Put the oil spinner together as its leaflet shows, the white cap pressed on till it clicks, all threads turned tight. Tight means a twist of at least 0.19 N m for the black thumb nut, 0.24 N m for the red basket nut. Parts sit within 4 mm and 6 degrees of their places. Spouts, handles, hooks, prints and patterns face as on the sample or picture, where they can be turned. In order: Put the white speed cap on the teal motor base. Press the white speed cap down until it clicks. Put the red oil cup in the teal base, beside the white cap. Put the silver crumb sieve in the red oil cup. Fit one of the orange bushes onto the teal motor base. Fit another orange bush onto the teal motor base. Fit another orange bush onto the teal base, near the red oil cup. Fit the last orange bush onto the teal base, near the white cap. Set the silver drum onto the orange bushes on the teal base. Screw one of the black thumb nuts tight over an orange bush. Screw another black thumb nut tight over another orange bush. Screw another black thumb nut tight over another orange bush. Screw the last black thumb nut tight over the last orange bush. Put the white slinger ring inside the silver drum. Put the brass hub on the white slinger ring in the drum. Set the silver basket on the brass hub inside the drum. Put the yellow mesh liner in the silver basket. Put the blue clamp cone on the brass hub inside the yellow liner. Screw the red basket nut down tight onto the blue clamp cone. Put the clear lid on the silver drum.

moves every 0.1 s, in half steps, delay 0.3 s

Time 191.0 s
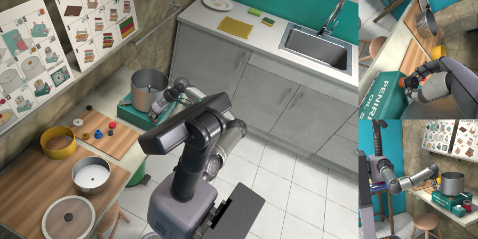C548 R509727456484596524425504434022t513522604i520557606m505556606r492534555e592702425

R499498499500508500500i497482494m500486494r500500498
R497498497500524500500r500500498
R497498497501540499500r500500498e507528487
R497498497501548499500
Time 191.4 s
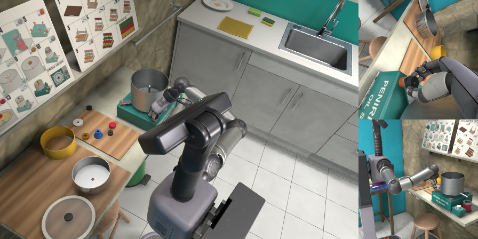C548 R509727456484596524425504434018t513525604i521557606m505554605r492534552e592702425

R497498497501552499500t505528488r500500498
R496498499501552501500
R496498499501544501500
R497498497501530501500r500501498
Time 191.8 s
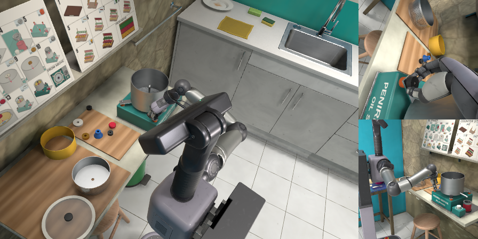C548 R509727456490596527413505450017t511525604i520555605m506554605r492534550e593705424

hold
R499498499
hold
Rt506528487i498484494r499501500
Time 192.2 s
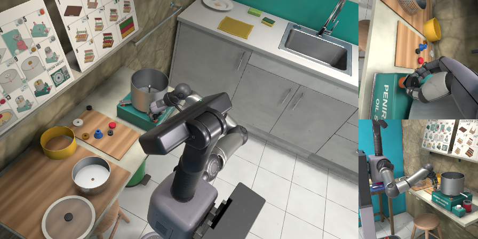C548 R509727456496596529404504471017t512525604i520555605m506554605r492535548e594708422

hold
hold
hold
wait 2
Rt503515495i499492497m499493497
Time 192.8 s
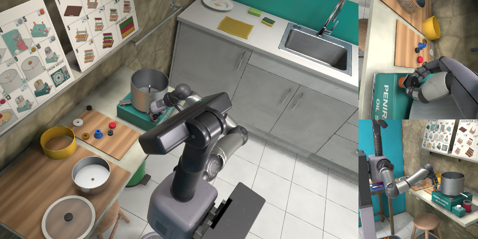C548 R509727456496596529404504472018t512524604i520555605m506554605r491536547e595708421

Rt500501500i500499500m500499500
Rt500499500i500502500m500501500
Rt500498500i500503500m500503500
R499498499t500497500i500504500m500504500
Rt500495500i500505500m500505500r500499502
Rt501496500i500502500r500499504
Rr500499504
R500498497500494500500r501499505
R500498497500484500500r501499504
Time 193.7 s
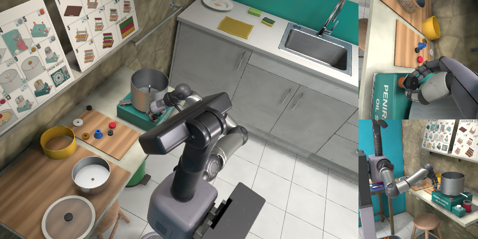C548 R509727456496596529404504472029t512519604i520561605m506560605r491535548e595708422

R501498499500472500500r500499504
R500500500500464500500
R500500500500458500500r500500501
R500500500500458500500
